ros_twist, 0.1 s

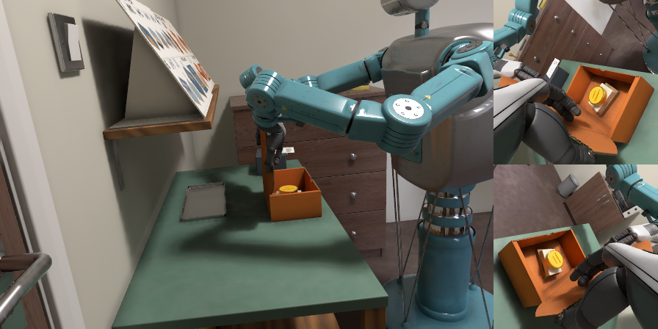R 581 -30 925, 20 6 -98, -31 95 0, 49, tips 15 16 124, 21 78 125, 4 81 125. L 583 204 925, 20 -6 -98, 32 95 0, 50, tips 15 -15 124, 21 -80 125, 4 -81 125. Base. Camera 669 1129 1205, -2 -96 -28, -99 5 -9

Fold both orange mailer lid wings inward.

right_twist: {linear: {x: -0.022, y: 0.007, z: -0.002}, angular: {x: 0.03, y: -0.01, z: -0.72}}
right_gripper: {position: 0.028}
right_thumb: {thumb_x: 0.007, thumb_y: 0.078, thumb_z: -0.020}
right_index: {index_x: -0.005, index_y: -0.048, index_z: -0.010}
right_middle: {middle_x: 0.001, middle_y: -0.032, middle_z: -0.010}
left_twist: {linear: {x: -0.024, y: -0.008, z: -0.001}, angular: {x: -0.03, y: 0.01, z: 0.71}}
left_gripper: {position: 0.027}
left_thumb: {thumb_x: 0.007, thumb_y: -0.077, thumb_z: -0.013}
left_index: {index_x: 0.000, index_y: 0.051, index_z: -0.004}
left_middle: {middle_x: 0.001, middle_y: 0.029, middle_z: -0.001}
cmd_vel: {linear: {x: 0.000, y: 0.000}, angular: {z: 0.00}}
